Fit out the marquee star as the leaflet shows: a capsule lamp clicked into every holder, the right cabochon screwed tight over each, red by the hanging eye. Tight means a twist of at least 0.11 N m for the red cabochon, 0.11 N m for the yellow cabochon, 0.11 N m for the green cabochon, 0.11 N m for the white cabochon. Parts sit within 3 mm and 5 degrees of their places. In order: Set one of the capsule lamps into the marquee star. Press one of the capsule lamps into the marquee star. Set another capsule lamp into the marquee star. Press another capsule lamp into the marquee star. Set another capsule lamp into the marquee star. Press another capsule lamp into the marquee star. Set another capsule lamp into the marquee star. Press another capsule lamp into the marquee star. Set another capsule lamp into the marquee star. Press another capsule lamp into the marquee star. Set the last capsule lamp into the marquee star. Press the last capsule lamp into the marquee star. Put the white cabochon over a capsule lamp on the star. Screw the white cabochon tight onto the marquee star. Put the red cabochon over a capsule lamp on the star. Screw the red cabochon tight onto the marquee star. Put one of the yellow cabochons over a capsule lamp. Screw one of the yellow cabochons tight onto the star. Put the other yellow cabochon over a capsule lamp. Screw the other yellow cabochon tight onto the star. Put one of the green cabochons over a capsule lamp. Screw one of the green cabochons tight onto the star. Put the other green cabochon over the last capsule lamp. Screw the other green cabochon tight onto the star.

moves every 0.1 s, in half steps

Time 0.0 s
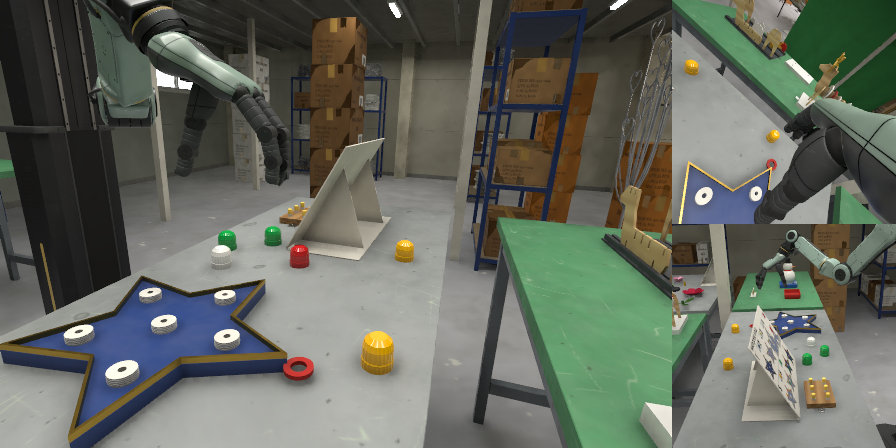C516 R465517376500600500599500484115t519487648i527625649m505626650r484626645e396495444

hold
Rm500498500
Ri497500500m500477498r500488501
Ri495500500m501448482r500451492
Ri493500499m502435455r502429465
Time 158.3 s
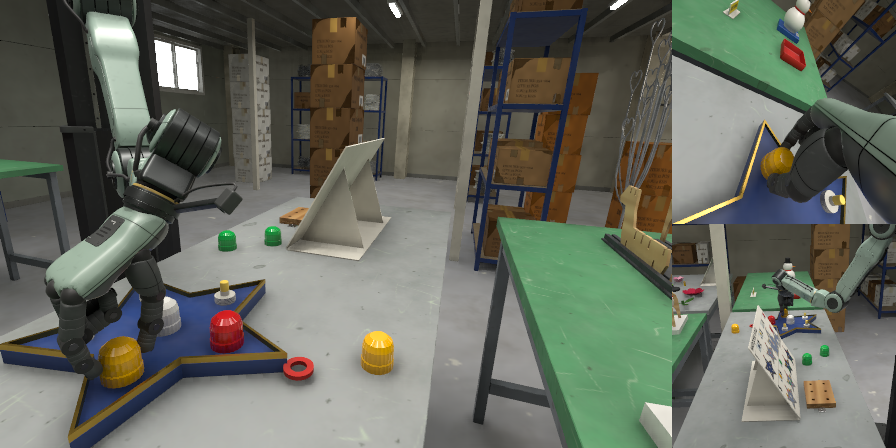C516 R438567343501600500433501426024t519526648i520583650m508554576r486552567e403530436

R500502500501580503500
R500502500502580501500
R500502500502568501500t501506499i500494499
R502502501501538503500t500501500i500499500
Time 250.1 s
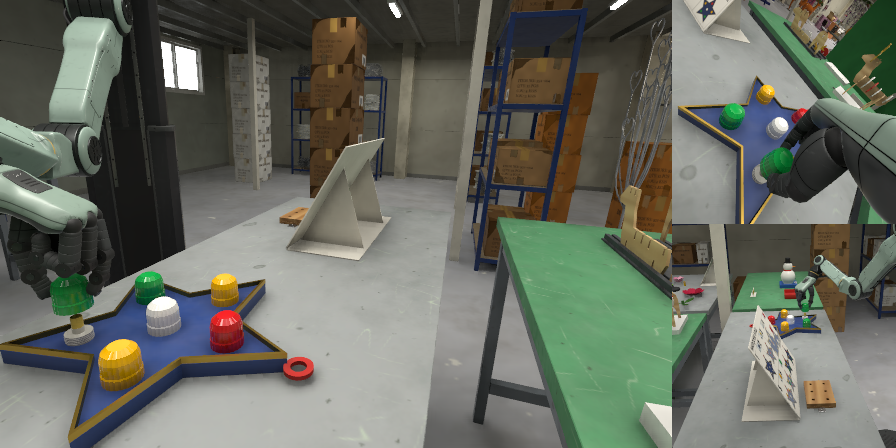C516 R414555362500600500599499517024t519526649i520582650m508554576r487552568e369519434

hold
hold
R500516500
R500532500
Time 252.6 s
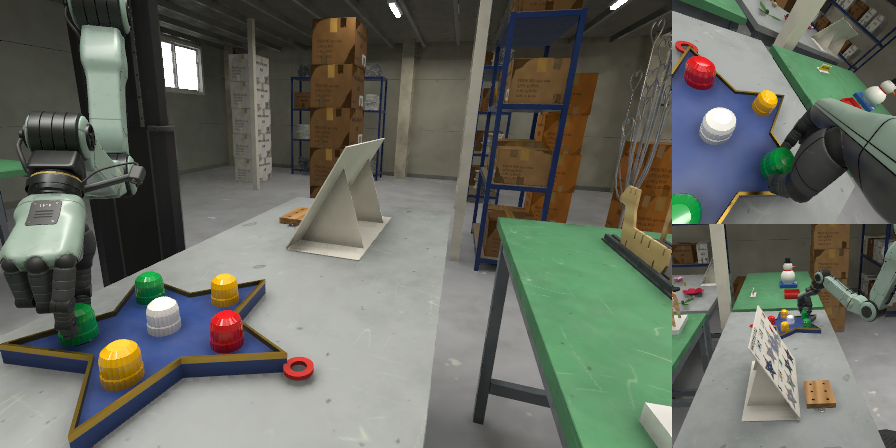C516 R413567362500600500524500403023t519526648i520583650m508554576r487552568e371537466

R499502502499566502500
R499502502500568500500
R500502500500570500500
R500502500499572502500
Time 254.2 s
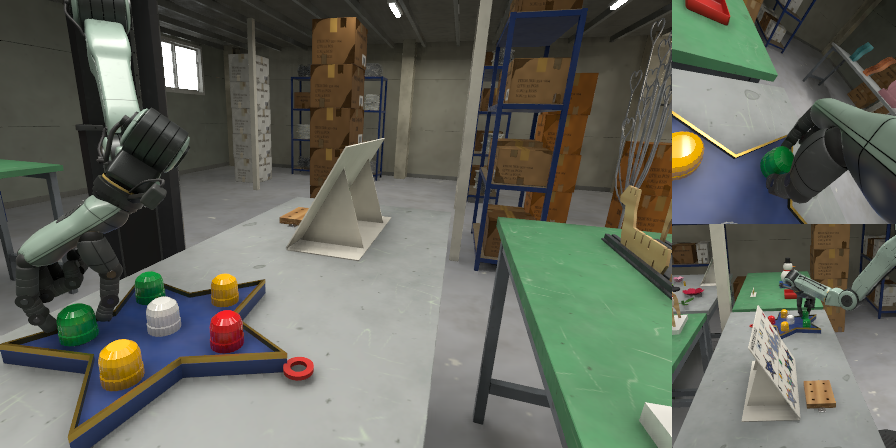C516 R413567362500600500414500448027t520525648i519586650m508554576r487552568e390526452

R500500500500420500500t500494500i500507500m500499506r500498505
R500500500498420499500t500496500m500498509r500499506
R498500499498424499500t499499500i500503500m500498509r500499506
R500500500499428497500m500500507r500499506
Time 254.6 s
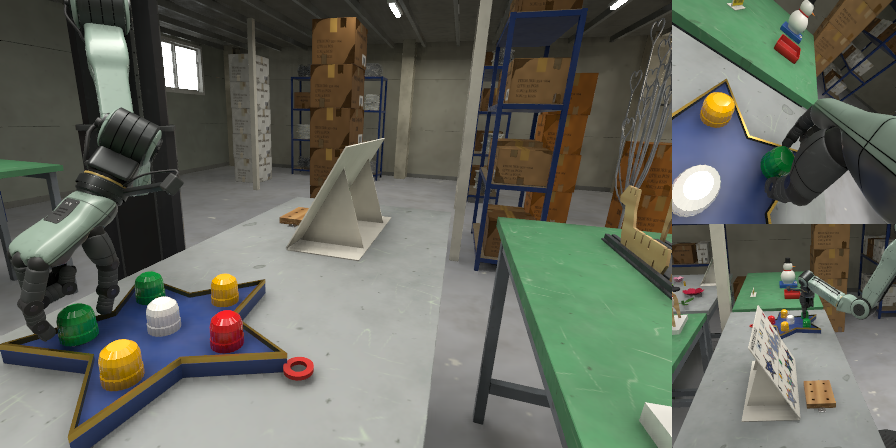C516 R413567362499600500460500409034t520520648i519593650m508552584r487551573e380534463

R500500500499430497500i500499500m500500505r500498505
R498500499498432499500t500501500r500498504
R498500499501434498500
R500502500501434498500
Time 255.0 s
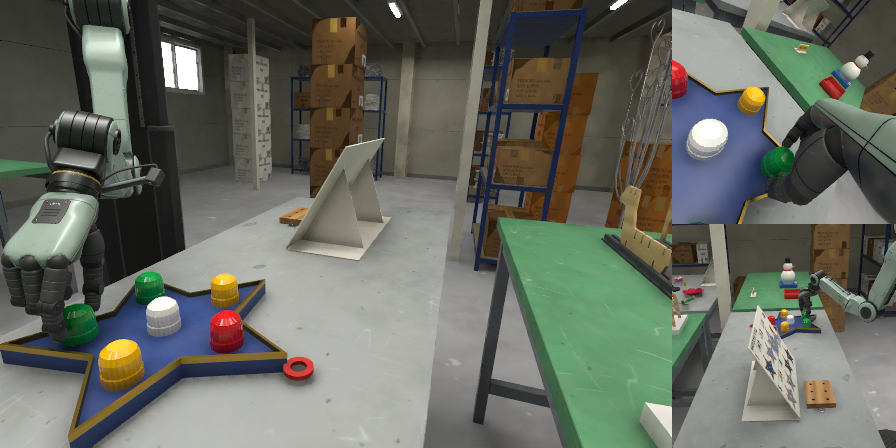C516 R413567362499600500512500401033t519520648i519592650m508552589r487549579e372537466

R500500500499434497500r500500501
R498500499501436498500
R498500499501434498500
R501500498501434498500
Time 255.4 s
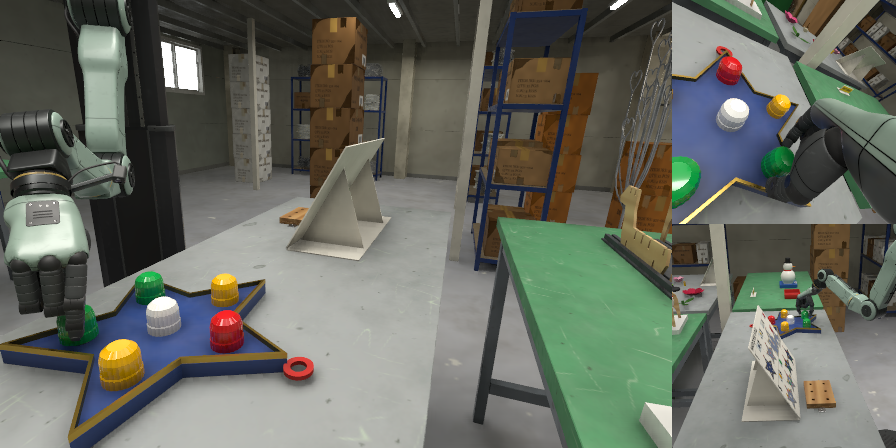C516 R413567363499600499559500419033t519521648i519592650m508552589r487549580e369536463

R500500500503434499500
R498500499503430499500
R498500499503426499500
R500500500503424499500
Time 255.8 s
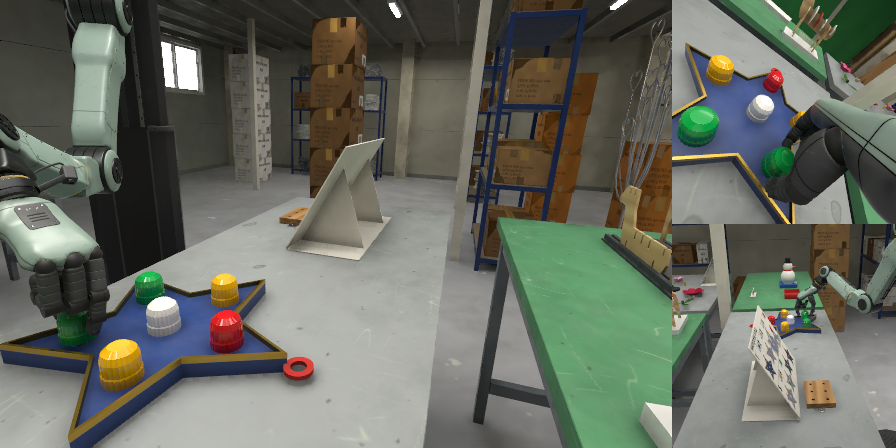C516 R413567363499600499592500461033t519521648i519592650m508552589r487549580e367531452

R500500500503422499500
R500498500503420499500i500499500
R498498499502420501500t500503500i500496500
R498498499502422501500t500505500i500495500
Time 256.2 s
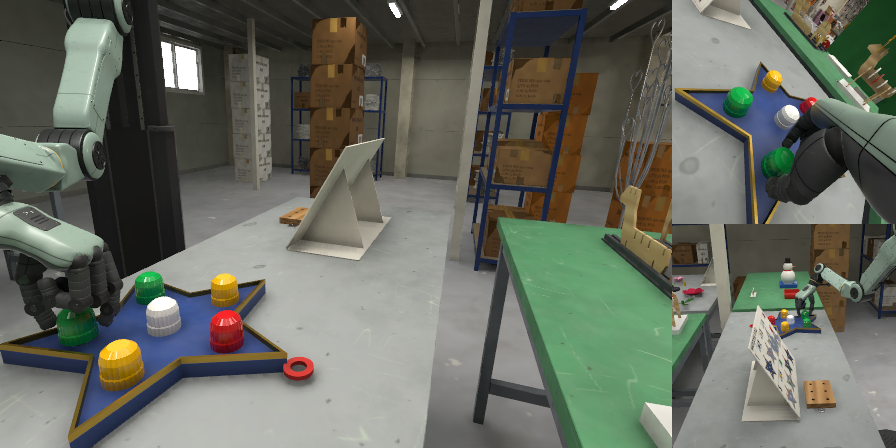C516 R413567362500600499598500522032t519521648i519591650m508552589r487549580e369520435

R500498500502428501500i500495500
R502496501502448501500t500504500i500495500
R502496501502470501500t500503500i500494500
Rt500499500i501494500
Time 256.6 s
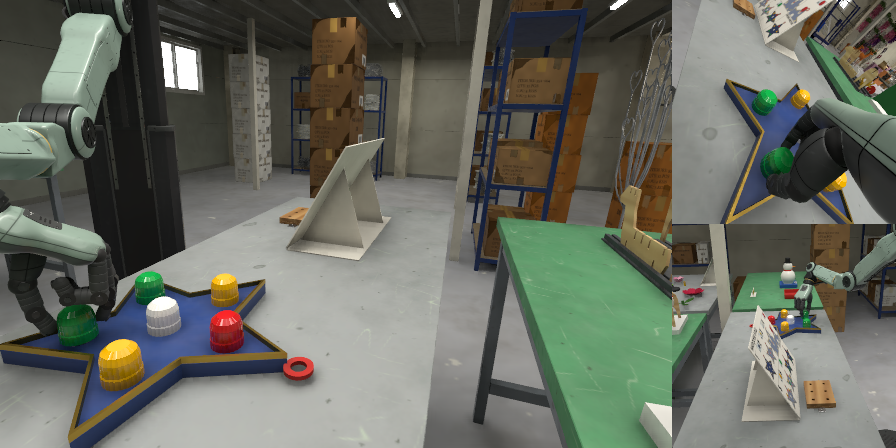C516 R414567363500600500581500559025t520525649i519585650m508552589r487549580e374509425

Rt500501500i501498500
R499500502500500500500t500506499i501494499m499500499r500500499
R498500499t500511498i501491498m500500496r500500496
Rt501513498i501489497
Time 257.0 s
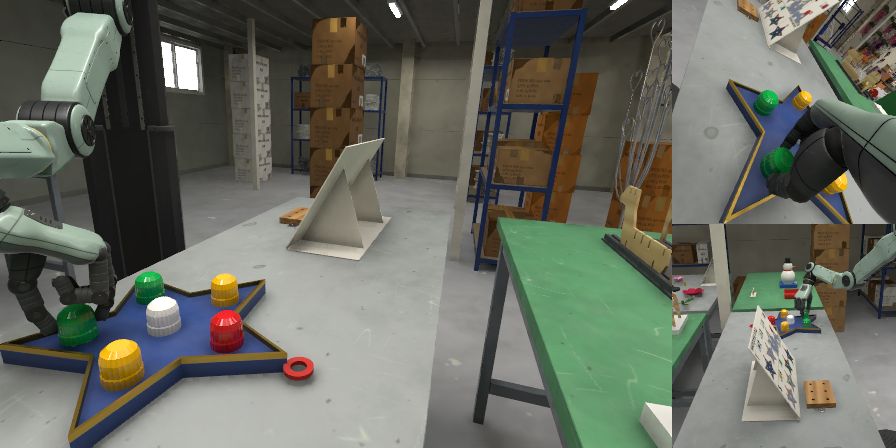C516 R414567363500600500580500560024t520525648i520584650m508552587r487549577e374509424

Rt500513498i501488497m500500496r500500496
R500500500500508500500m500500496r500500497
R500500500500536500500m500500496r500500497
R500500500500562500500t501512498m500500496r500500497
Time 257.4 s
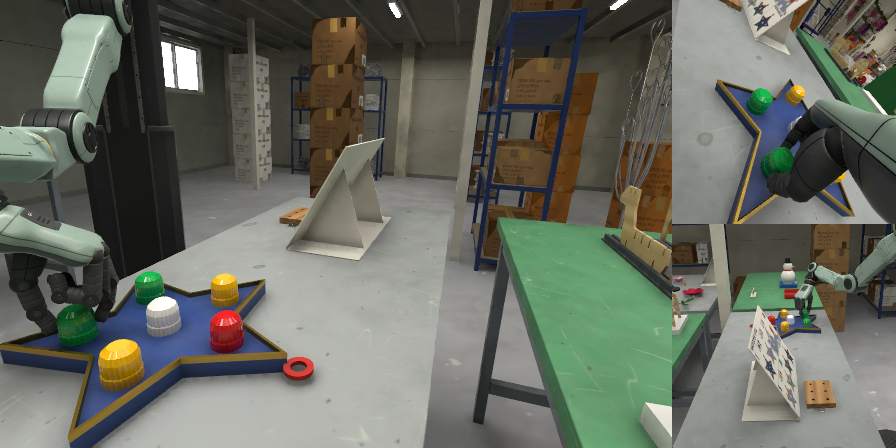C516 R413567362500600500590500543023t519526649i520584650m508552582r487549573e372512427

R500500500500574500500m500500496r500501497
R500500500500580500500
R500500500500582500500m500500497r500501497
R498500499498582499500
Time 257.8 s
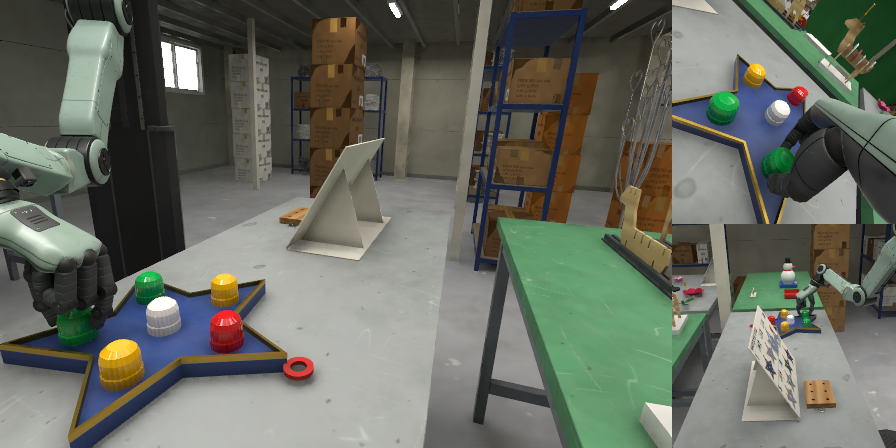C516 R414567362500600501599501483023t519526649i520584650m508552578r487550570e368526443

R498500499498580499500t502512498m500501498r500501497
R499500502498576499500
R499500502498572499500
R499500502500570500500m500501499r500501499
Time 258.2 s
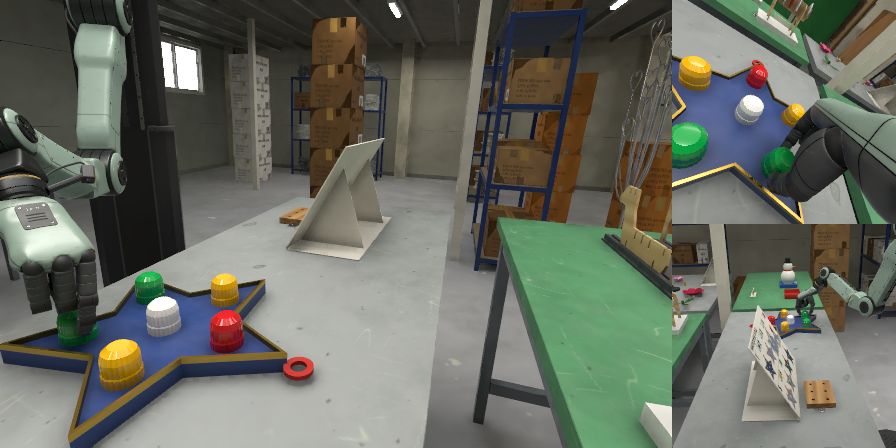C516 R413567362501600500573500432023t519527649i520584650m508553576r487551568e367534458

R500500500499568502500
R499500502499566502500
R499500502499566502500
R499500502499566502500
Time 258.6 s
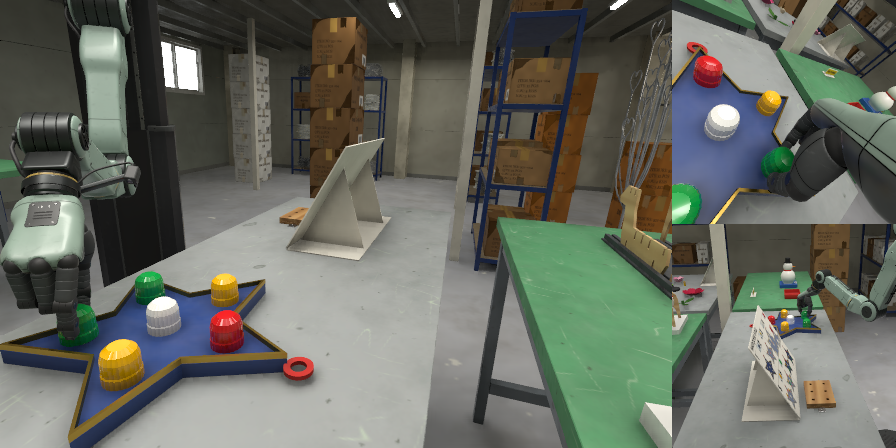C516 R413567362501600501530500405023t520527649i520585650m508554576r487551567e370537465

R499500502499566502500
R499500502499566502500
R499500502499568502500
R499500502501570503500
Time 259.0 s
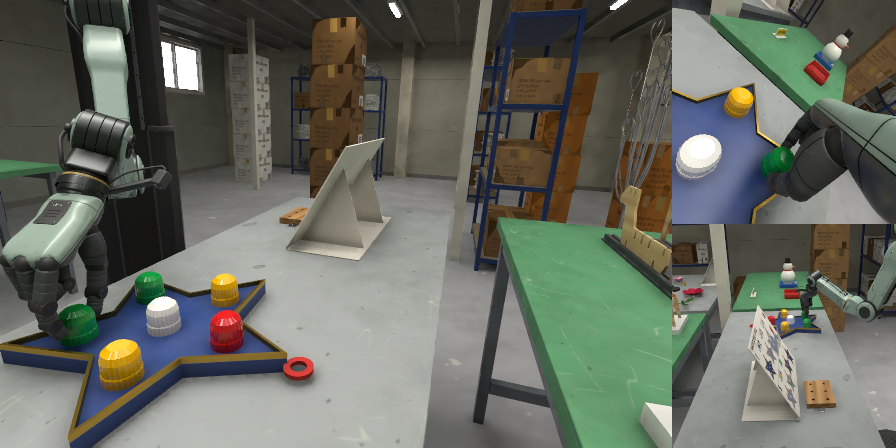C516 R413567362501600500478500402023t520527649i520585650m508554576r487551567e375536466

R499500502501572503500
R501500503501576503500
R501500503501578503500
R500500500502580501500
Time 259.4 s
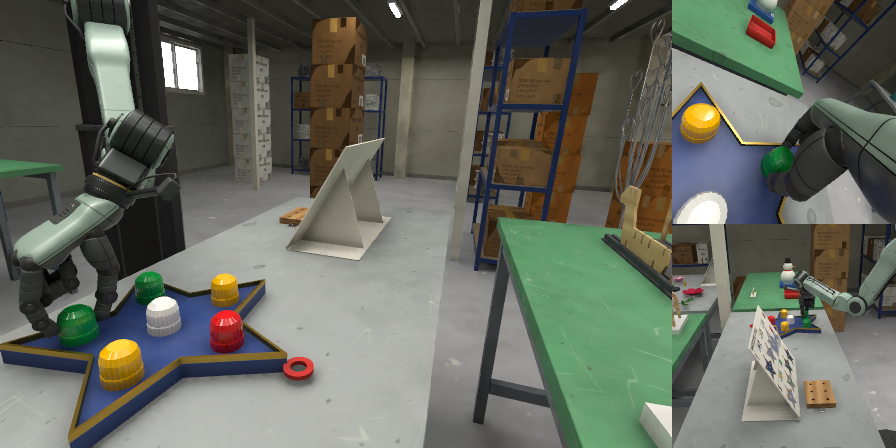C516 R413567362501600499427500431023t521527649i520585650m508554576r487551567e384531458

R500500500502580501500
R501500503502580501500t500510498
R501498503501560503500t500505499i501494499
R500498500502530501500t500499500i500499500
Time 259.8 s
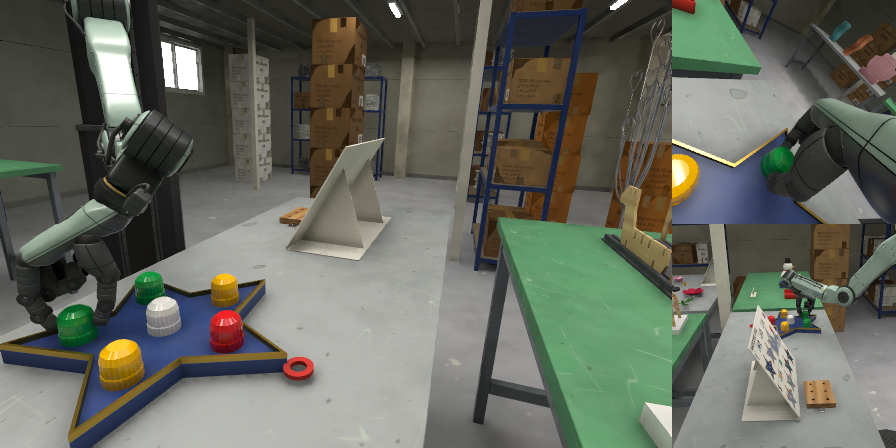C516 R413567362500600499403500475024t520526649i520585650m508554576r487551567e394521446

R499498502502500501500i500501500
R499498502502478501500i500501500
R502500501500456500500t500499500i500501500
R501500498500434500500i500501500
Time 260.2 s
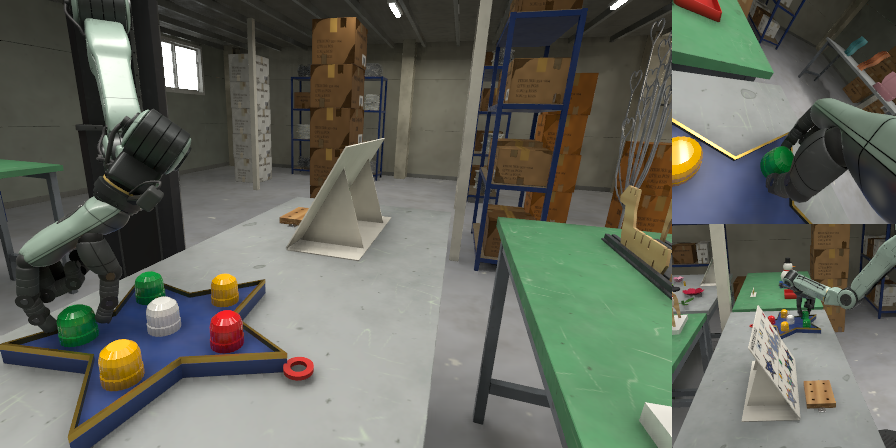C516 R413567362500600500412500453027t521525649i520587650m508554576r487551567e392523449

R500500500500424500500t500495500i500506500m500500501r500499501
R499500502498422499500t499496500m500499506r500498506
R499500502498420499500i500504500m500499507r500499507
R498500499498422499500m500500507r500500508
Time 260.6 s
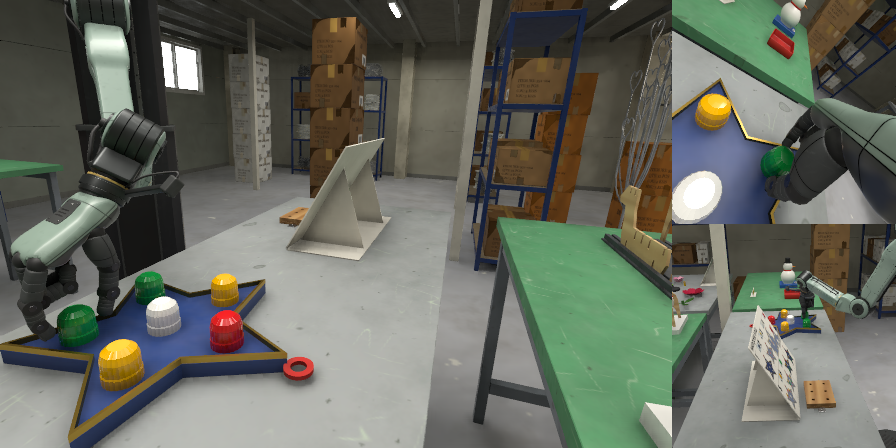C516 R413567363499600500454500411033t520521649i520592650m508553582r487550573e382533461

R498500499498426499500m500500507r500499507
R500500500499430497500m500500506
R500500500501432498500m500499505r500499503
R498500499501434498500
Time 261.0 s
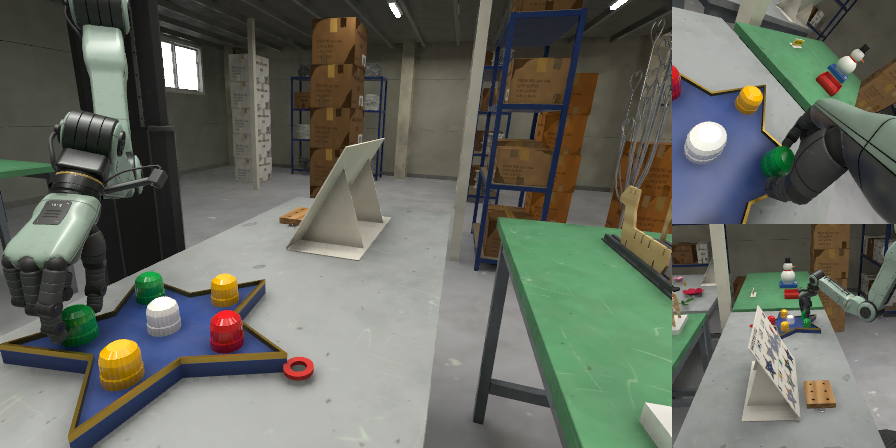C516 R413567363499600501506501400033t520521649i520592650m508553589r487549579e374536466

R499500497499434497500
R501500498499434497500
R500500500501434498500
R498500499501434498500
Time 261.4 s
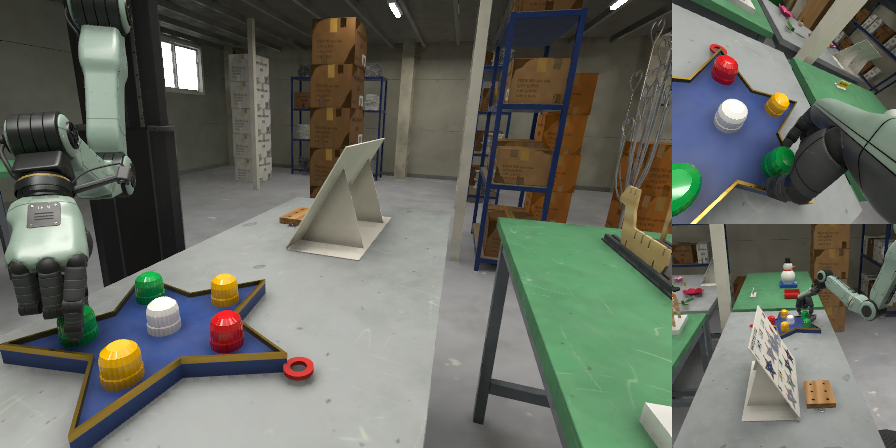C516 R413567363499600500554500416033t520521649i520592650m508552589r487549579e369536464

R498498499501434498500
R500500500501432498500
R501498498501430498500
R498500499501426498500
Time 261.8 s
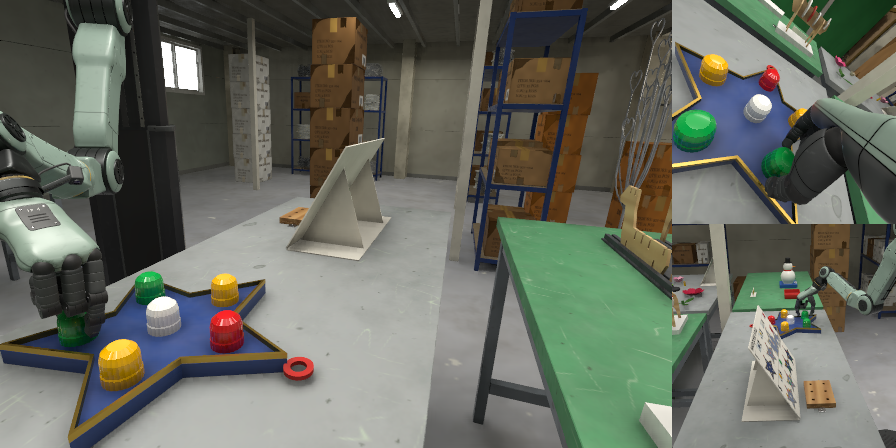C516 R414567363499600499590500456033t520521649i520592650m508552589r487549579e367533455

R498500499501424498500
R498498499503422499500
R501498498502418501500i500499500
R501498498502418501500t500504500i500495500
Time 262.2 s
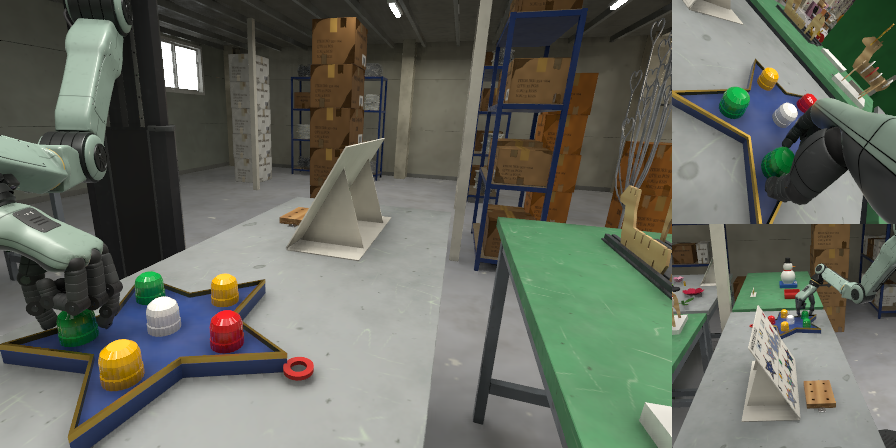C516 R413567362500600499599500516032t520521649i520592650m508552589r487549579e368523439

R500498500502422501500t500505500i500494500
R500496500502430501500i500494500
R500496500502452501500t499504500i500494500
R500498500502474501500t499504500i500494500
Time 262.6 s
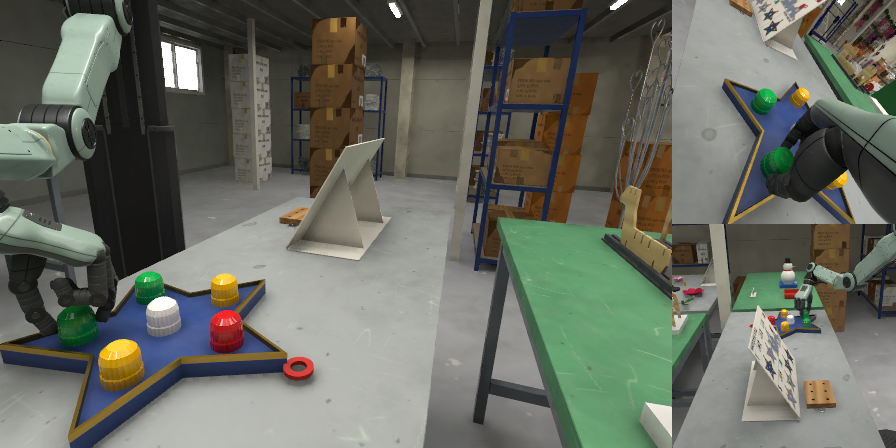C516 R413567362500600500582500557024t520525649i520585650m508552589r487549579e373510426

R499500502500488500500i500497500
R500498500t500503499i501496499
Rt500507499i501491498m500500497r500500498
Rt501511498i502488497m500500496r500500496
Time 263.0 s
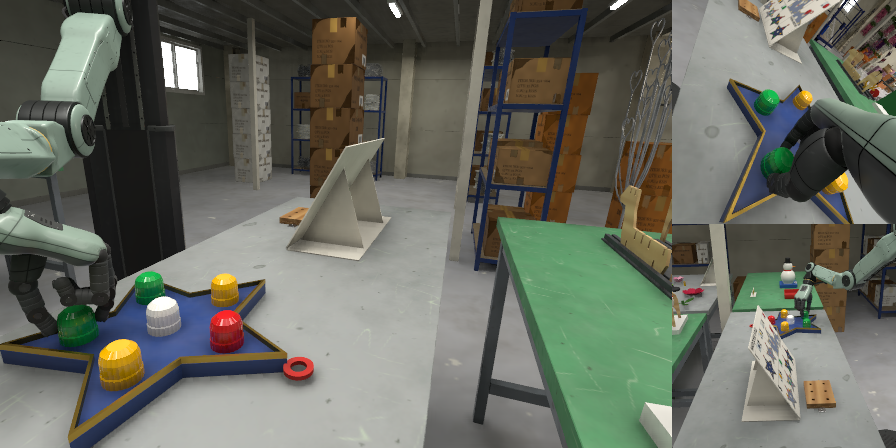C516 R413567363500600499580500560023t520526649i520584650m508552588r487549578e374509424

hold
Rt501512498i502487498m500500496r500500497
R500498500500510500500m500500496r500500497
R500500500500538500500m500500496r500500497
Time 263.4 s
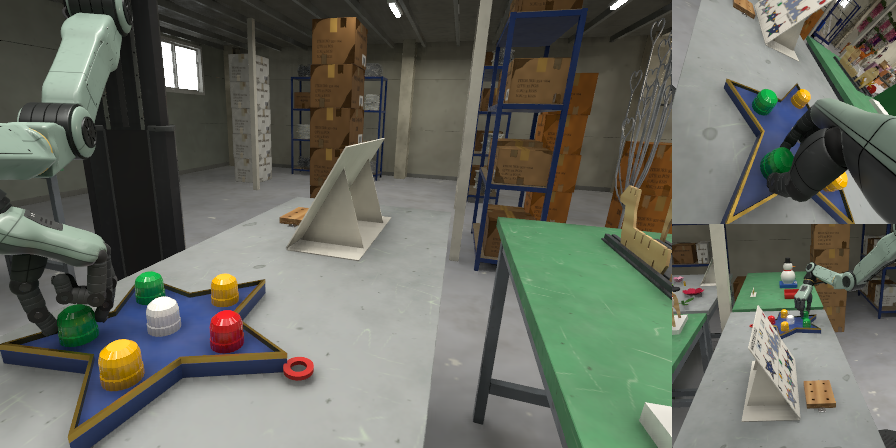C516 R414567362500600500584501554022t520526649i520583650m508552583r487549574e373510425

R498500499500564500500i501488497m500500496r500500497
R497500501501576498500m500500496r500501497
R499500502501582498500
R500500500500584500500m500501497r500501497
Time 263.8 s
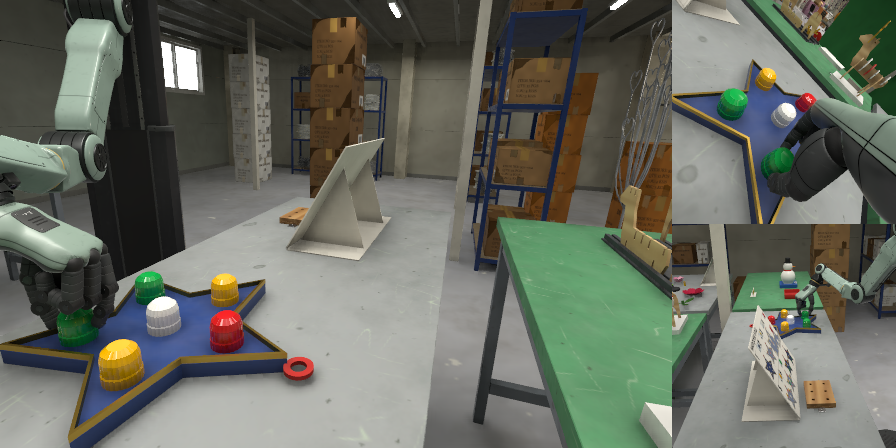C516 R414567362500600501600500497022t519527649i520583650m508552578r487550570e368523439

R500500500498582499500
R499500502498580499500
R497500501498576499500m500501499r500501498
R500500500498572499500
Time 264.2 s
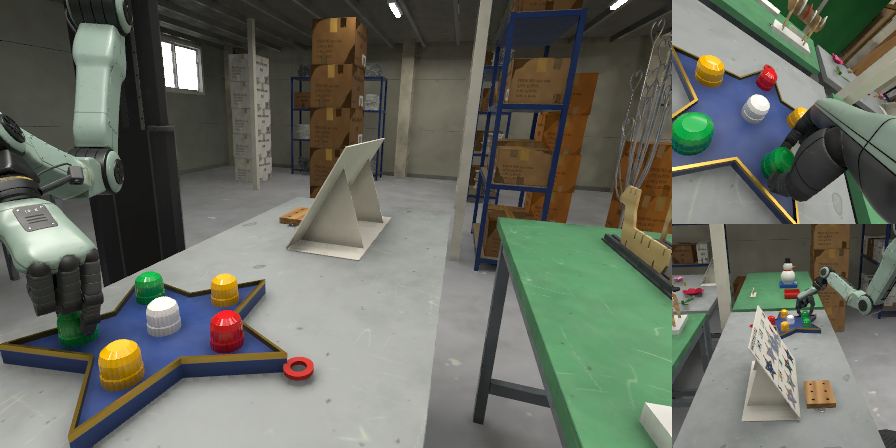C516 R413567362501600500581500441023t519527649i520584650m508554576r487551568e367533455

R499500502499570502500
R499500502499568502500
R499500502499566502500
R499500502499566502500
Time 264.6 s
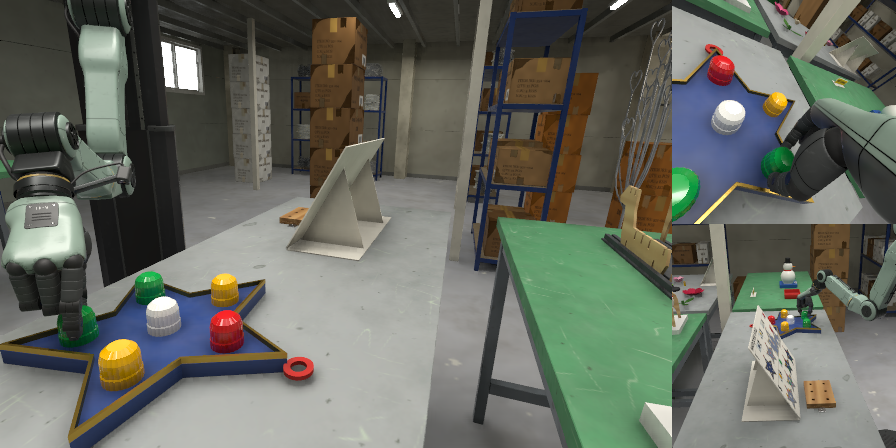C516 R413567362500600501541500409023t519527649i520584650m508554576r487551567e369536464

R499500502499566502500
R499500502497566501500
R499500502499566502500
R499500502500566500500
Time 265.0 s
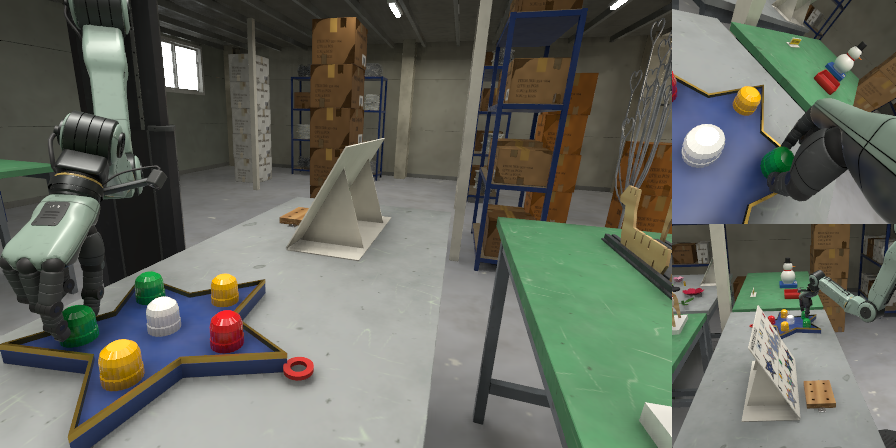C516 R413567362501600500491500400023t520528649i520584650m508554576r487551567e373536466

R499500502499570502500
R499500502501572503500
R501500503502574501500
R501500503502578501500
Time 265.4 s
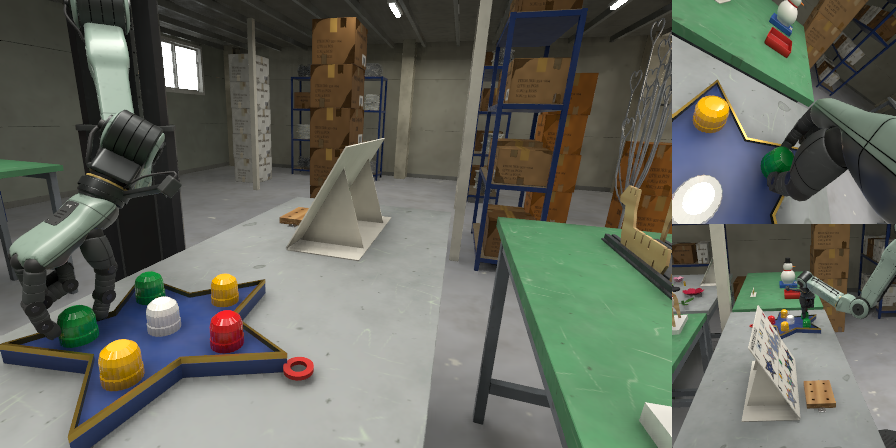C516 R413568362501600499439500421023t520527649i520584650m508554576r487551567e381533461

R499500502501580503500
R501500503501580503500
R502500501502580501500t501510498r500501500
R500498500502562501500t501505499i501494499
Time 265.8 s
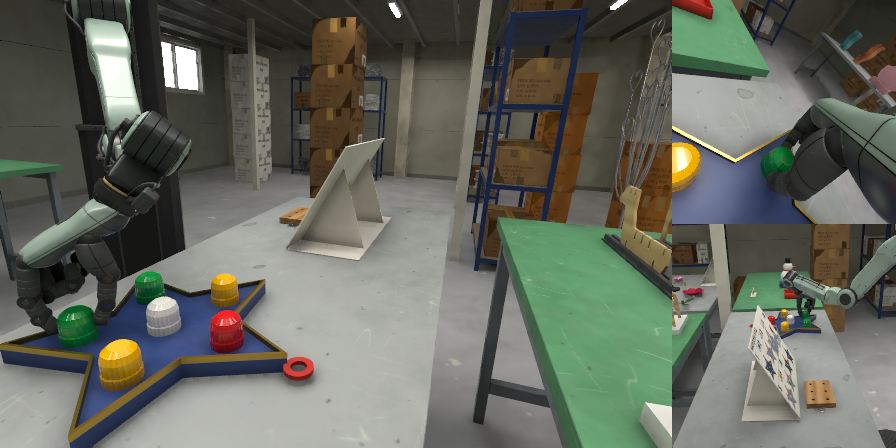C516 R413568362500600499405500470023t520527649i520584650m508554576r487551567e392523448

R499498502502530501500t500499500i500499500r500499500
R501498503502500501500i500501500r500499500
R502498501502478501500i500501500
R500500500500456500500t500499500i500501500
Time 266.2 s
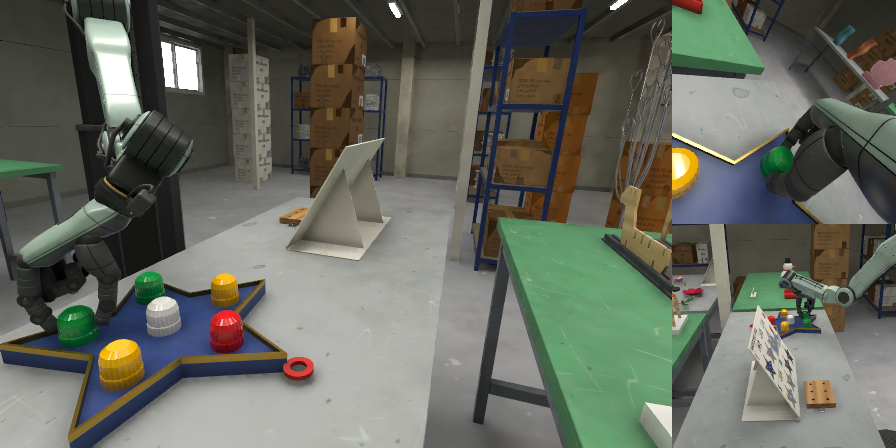C516 R413567362500600500406500465026t521526649i520586650m508554576r487551567e393521447

R500500500500434500500t500498500i500501500
R500500500500422500500t500494500i500505500m500500501r500500501
R500500500498420499500t499494500i500507499m500499506r500498506
R500500500498420499500t499497500i500505500m500500507r500498509
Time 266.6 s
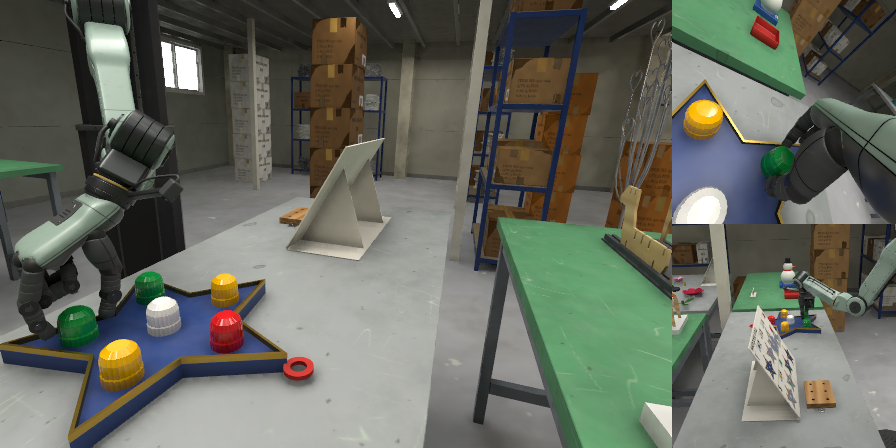C516 R413567363500600500441500419033t520520649i519592650m508553579r487549570e384531458

R500500500498424499500i500502500m500500507r500498509
R500500500499428497500i500499500m499500507r500500506
R498500499501430498500r500500504
R498500499498432499500m500499505
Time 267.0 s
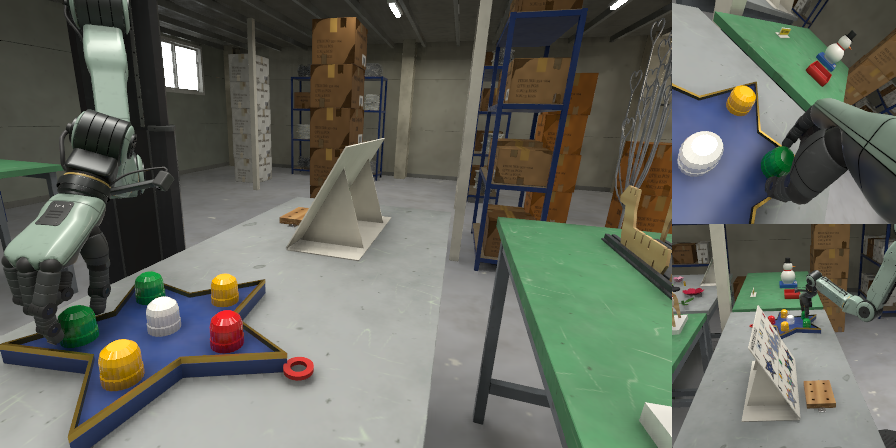C516 R413567362499600500493500400033t520520649i520592650m508553587r487549579e375536465

R500500500499434497500m500500502
R500500500501434498500m500499502
R498500499501434498500
R498500499501434498500
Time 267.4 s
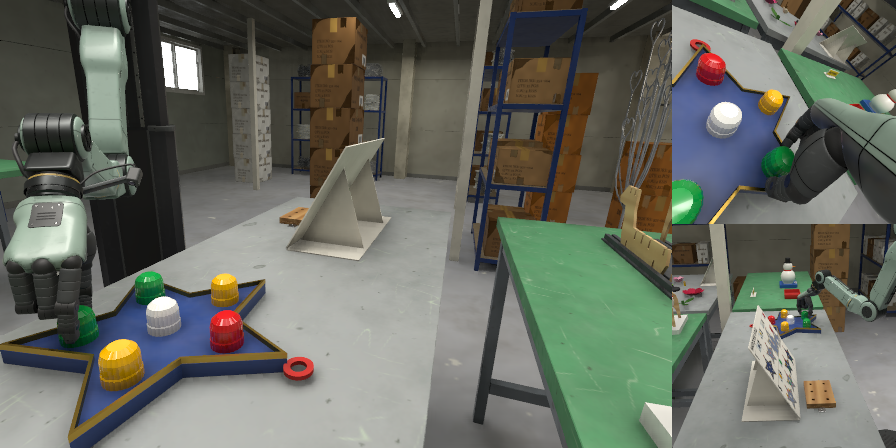C516 R413568363499600500543501410033t520520649i520592650m508552590r487548579e370537466

R499500497499434497500
R501500498501432498500
R500500500503432499500
R498498499501430498500
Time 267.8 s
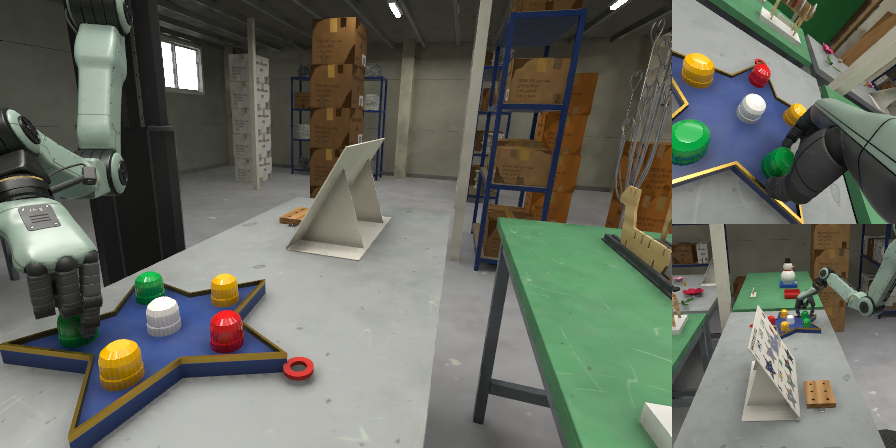C516 R413568363499600499583500444032t520520649i520592650m508552590r487548579e368534458

R498500499501428498500
R500500500503424499500
R500498500503420499500
R501498498503418499500t500501500
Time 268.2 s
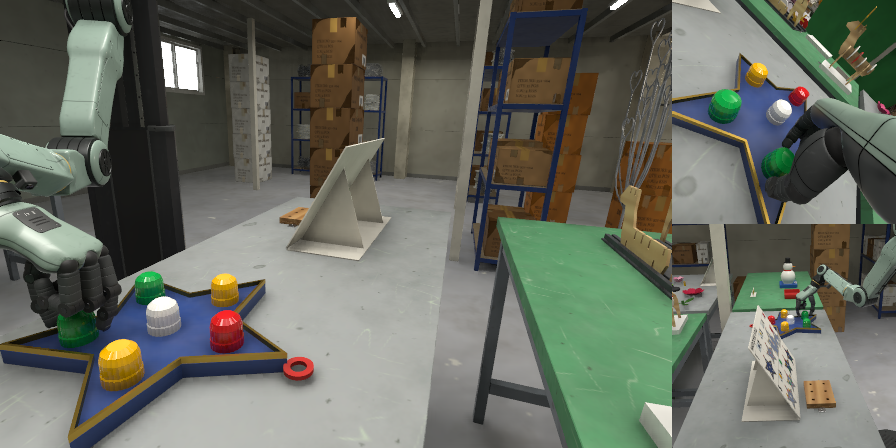C516 R413568363500600499600500500032t520520649i520592650m508552590r487548579e368526443

R499498497502420501500t500504500i500496500
R498498499502422501500t500505500i500495500
R499498502502430501500t500505500i500495500
R502496501502452501500t500504500i500495500
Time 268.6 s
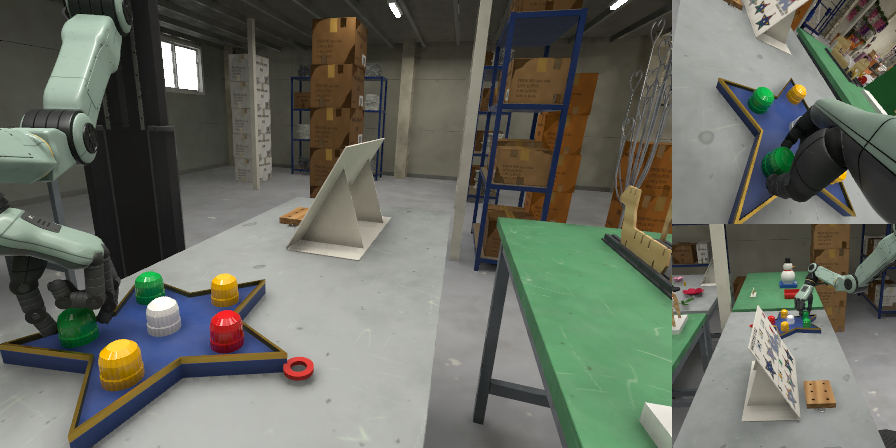C516 R413568362500600499585500553026t520525649i520587650m508552590r487548579e372513427

R502496501502474501500t499500500i500495500
Ri500495500
R500498500500498500500i500495500
Rt500503499i500498499
Rt501508499i501494499m500500498r500500499
Rt501512498i501490498m500500496r500500496
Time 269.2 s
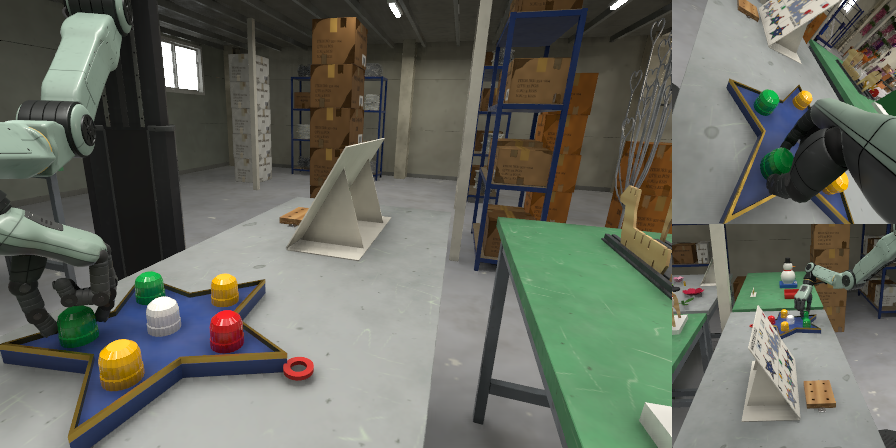C516 R414567363500600500580500560024t519525649i520584650m508552589r487548579e374509424

Rt501513498i501489498
R500500500500510500500t501513498i501488498m500500496r500500496
R500500500500538500500m500500496r500500497
R500500500500562500500m500500496r500500497
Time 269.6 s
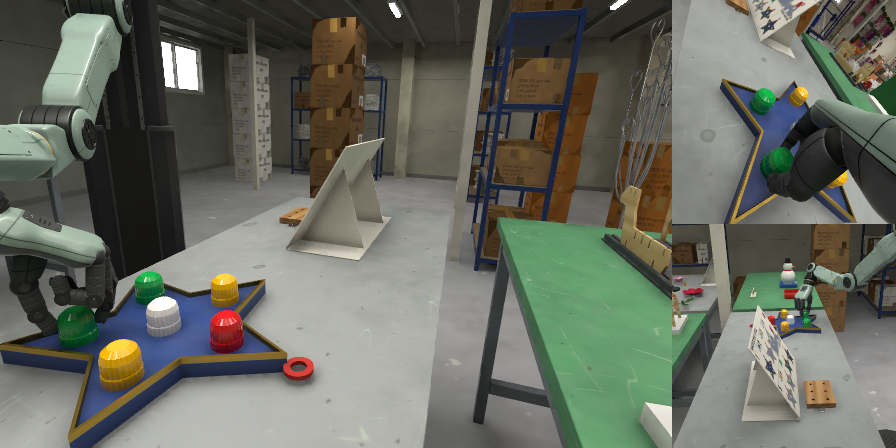C516 R414567362500600500588500548022t520526649i520583650m508552584r487549574e372512427

R499500502500574500500i502488497m500500496r500500497
R500502500500580500500m500500496r500501497
R500502500498582499500
R499500502498580499500m500500496r500501497
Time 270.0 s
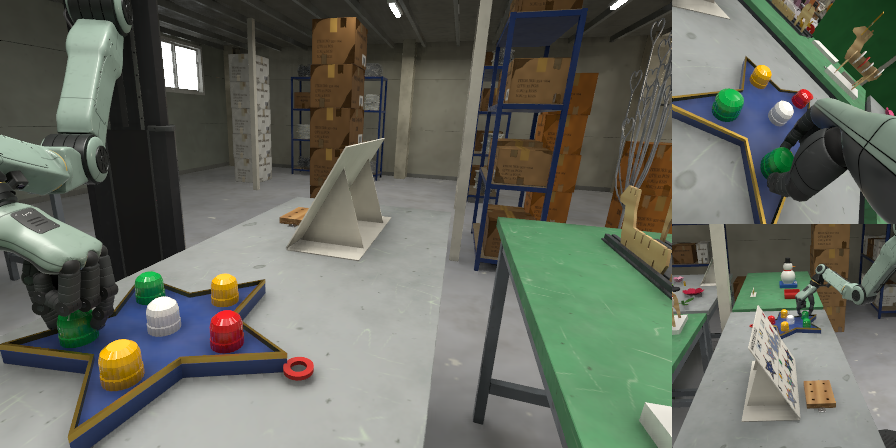C516 R414567362500600500600500491022t519527649i520583650m508552579r487549571e368526443

R499500502498578499500
R500502500500576500500
R499500502500572500500m500502499r499502499
R499500502498570499500
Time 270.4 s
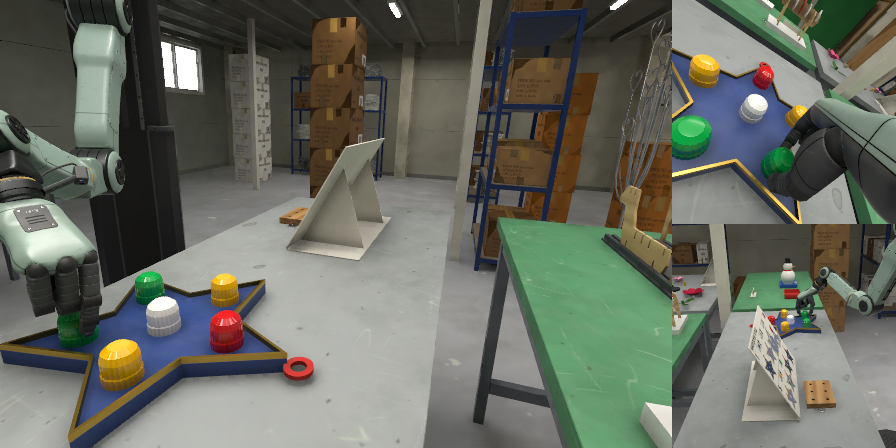C516 R413567362500600501578500438022t519527649i520584650m508553576r487550568e367534457

R500502500497568501500
R499500502499566502500
R499500502499566502500
R500502500499566502500
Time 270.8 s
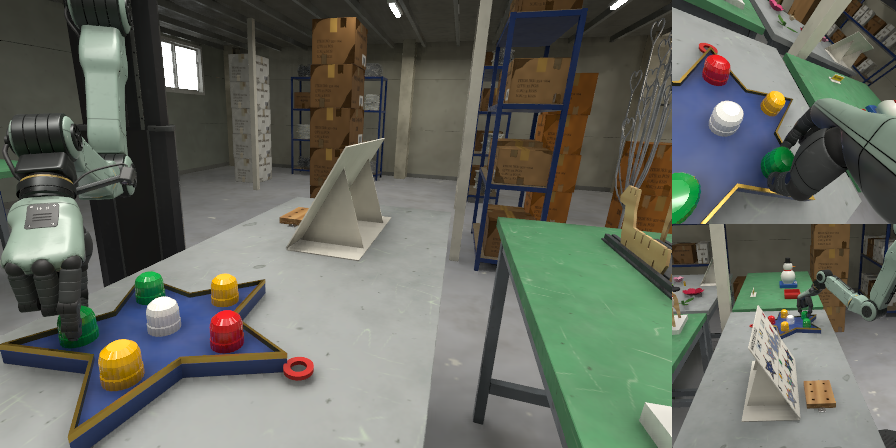C516 R413568362501600500537500407023t519528649i520584650m508554576r486552568e370537465

R499500502499566502500
R499500502499568502500
R500502500499568502500
R499500502499570502500
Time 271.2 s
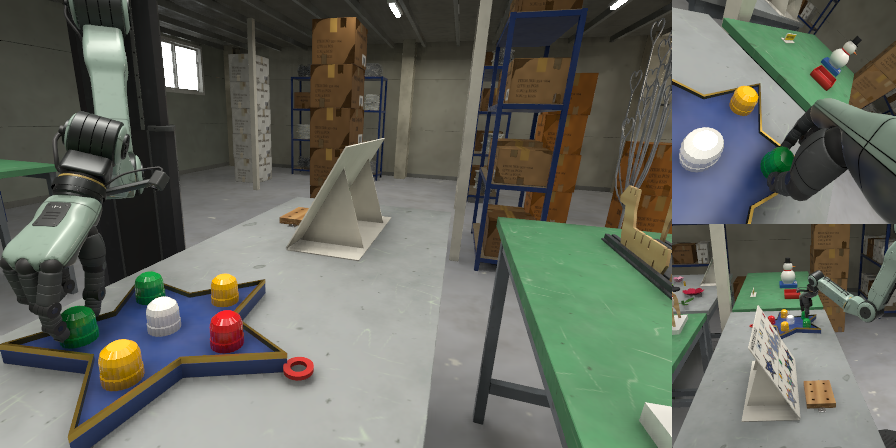C516 R413568362501600500486500401023t520527649i520584650m508554576r486552568e375536466

R499500502501572503500
R500500500502570501500
R499500502500558500500t503511498r500500499
R499500502501542503500
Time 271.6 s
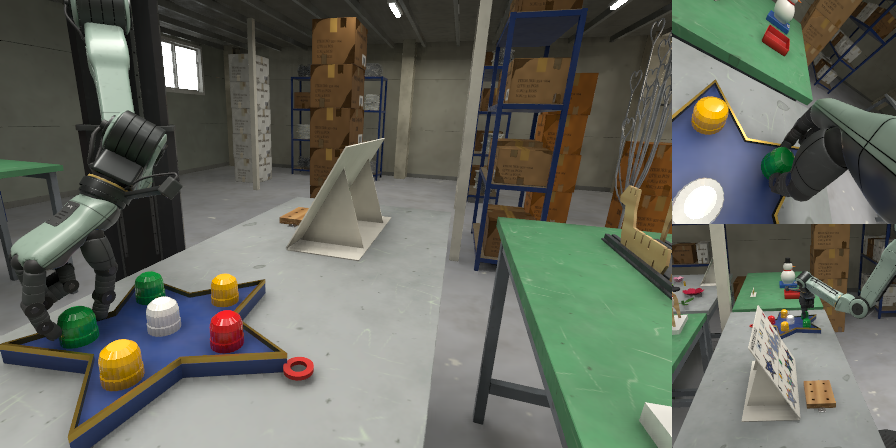C516 R413568362501600499439500420023t517527649i521584650m508554576r486552568e383532460

R499500502501522503500t506511498
hold
Rt509512498
hold
